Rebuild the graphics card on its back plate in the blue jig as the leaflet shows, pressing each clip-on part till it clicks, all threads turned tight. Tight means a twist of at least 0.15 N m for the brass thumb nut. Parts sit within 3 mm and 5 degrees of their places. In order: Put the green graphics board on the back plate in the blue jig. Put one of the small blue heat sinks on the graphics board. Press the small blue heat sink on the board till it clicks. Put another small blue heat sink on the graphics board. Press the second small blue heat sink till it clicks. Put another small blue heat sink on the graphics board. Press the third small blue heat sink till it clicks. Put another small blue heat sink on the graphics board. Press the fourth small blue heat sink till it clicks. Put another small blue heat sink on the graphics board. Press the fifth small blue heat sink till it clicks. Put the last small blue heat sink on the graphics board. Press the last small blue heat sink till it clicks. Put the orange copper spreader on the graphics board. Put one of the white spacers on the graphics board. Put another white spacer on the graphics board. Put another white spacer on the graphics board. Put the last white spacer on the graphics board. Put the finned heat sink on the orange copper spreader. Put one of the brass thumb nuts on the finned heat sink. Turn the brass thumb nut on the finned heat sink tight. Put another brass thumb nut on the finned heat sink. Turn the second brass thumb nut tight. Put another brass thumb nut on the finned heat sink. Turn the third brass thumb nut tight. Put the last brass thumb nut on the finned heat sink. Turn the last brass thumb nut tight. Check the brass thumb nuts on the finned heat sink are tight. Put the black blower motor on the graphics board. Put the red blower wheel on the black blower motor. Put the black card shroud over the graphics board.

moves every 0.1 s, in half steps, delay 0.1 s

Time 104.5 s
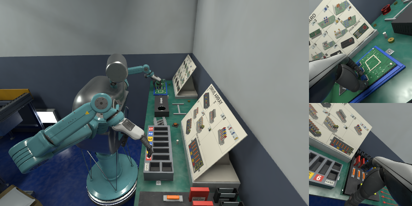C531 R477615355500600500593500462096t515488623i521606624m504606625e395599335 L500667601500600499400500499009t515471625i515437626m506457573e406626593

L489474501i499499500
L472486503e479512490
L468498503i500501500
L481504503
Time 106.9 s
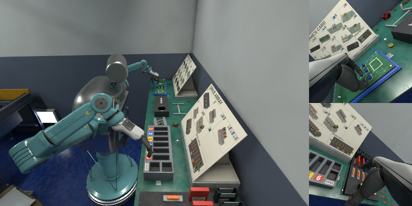C531 R477615355500600500593500462096t515488623i521606624m504606625e395599335 L495656602500600500400500498010t515471625i515435626m506457574e403627592

Lt500501500i499498500
Lt500510502i499488502
Lt500524502i499473502
Lt500535499i499466499
Lt500532497i501471496
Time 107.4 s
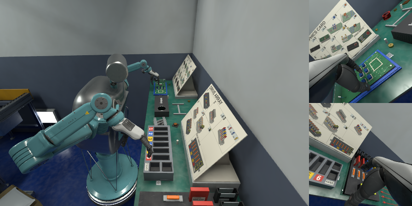C531 R477615355500600500593500462096t515488623i521606624m504606625e395599335 L495656602500600500400500498034t515485627i514417628m506457574e403627592

Lt500521496
hold
hold
hold
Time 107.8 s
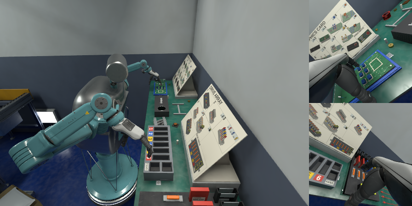C531 R477615355500600500593500462096t515488623i521606624m504606625e395599335 L495656602500600500400500499071t515511623i515395624m506457574e403627592

L503482496500502500500t500492501i500504501
L507466487500504500500t501486501i500509501
L518468466500510500500t501485499i500511501
L532480441500518500500t500488495i500513497
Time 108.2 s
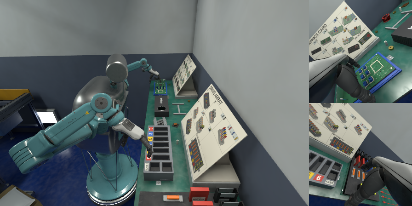C531 R477615355500600500593500462096t515488623i521606624m504606625e395599335 L497651599500600500400500502055t516500624i515404625m506457574e406625593

L547490417500526500500t500489488i500513490
L558496398500532500500t500489484i500514484e561488518
L563500386498534501500t500494490i501511485e574486518
L564500384500536500500t500495493i500503493
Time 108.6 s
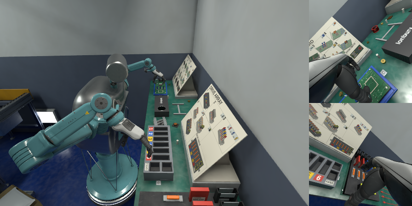C531 R477615355500600500593500462096t515488623i521606624m504606625e395599335 L508649579500600500403500523032t516486610i516422610m506457574e418622596

L564502384500536500500t500499499i500499500
L564500384500536500500t500495499i500502501m500500499
L564500384497536499500t500499499i500501499m500499500
L563500382497536499500t500497500i500503499
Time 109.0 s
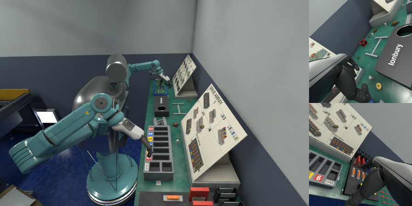C531 R477615355500600500593500462096t515488623i521606624m504606625e396599335 L520649557499600501411499545029t516483608i516423610m506457574e432618597

L564500384499536498500t500493499i501507498m500500497
L565500383499536498500t501487497i502513496e614472468
L565500383500536500500t500501499i500499499m500500501e616468454
L564498384499536498500
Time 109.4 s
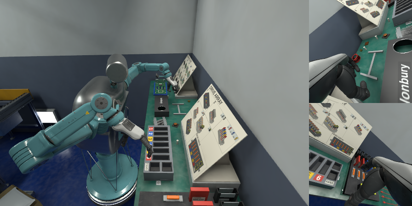C531 R478615355500600500593500462096t515488623i521606624m504606625e396599335 L533650533499600500425499566016t516475606i517432606m506456571e456613593

L563500382499536498500m500500503
L564502384499536498500t500504500
L565500383499536498500
L564500384499536498500e594494399
